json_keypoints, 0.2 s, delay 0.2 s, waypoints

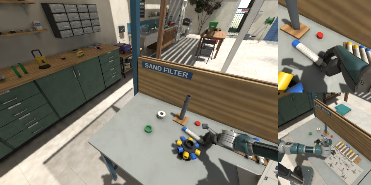R 431 -469 17, 7 24 -97, 69 -72 -13, 16, tips 15 29 124, 23 64 125, 7 55 125, -9 41 58, -21 40 53. Base. Camera 138 -19 683, 79 -11 -61, -14 -99 0
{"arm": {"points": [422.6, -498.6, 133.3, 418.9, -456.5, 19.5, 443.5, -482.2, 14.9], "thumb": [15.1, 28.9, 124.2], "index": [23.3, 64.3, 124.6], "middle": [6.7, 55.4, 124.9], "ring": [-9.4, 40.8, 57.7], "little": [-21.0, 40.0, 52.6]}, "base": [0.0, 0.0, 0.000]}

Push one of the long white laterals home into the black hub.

{"arm": {"points": [427.7, -504.3, 133.3, 430.3, -468.4, 18.3, 444.2, -484.3, 15.6], "thumb": [16.1, 42.9, 120.1], "index": [22.5, 58.7, 123.0], "middle": [6.0, 48.5, 121.8], "ring": [-10.1, 43.4, 55.6], "little": [-21.4, 41.8, 50.8]}, "base": [0.0, -0.1, 0.000]}
